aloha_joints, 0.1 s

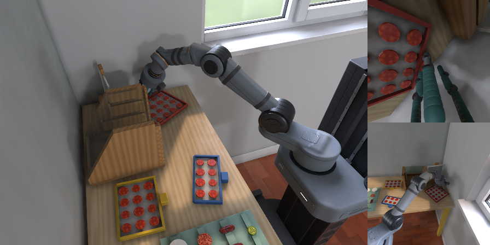R joints 57 -9 51 59 -22 44 -143, 551 -619 27, 28 -46 -84, 96 7 28, 52. Torso joints 651. Base. Camera 648 413 768, -21 -71 -68, -95 30 -2
[0.992, -0.166, 0.888, 1.032, -0.379, 0.775, -2.494, 0.40, 0.651, 0.000, 0.000, 0.000]

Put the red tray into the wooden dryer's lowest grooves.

[0.989, -0.166, 0.884, 1.045, -0.391, 0.761, -2.478, 0.09, 0.651, 0.000, 0.000, 0.000]
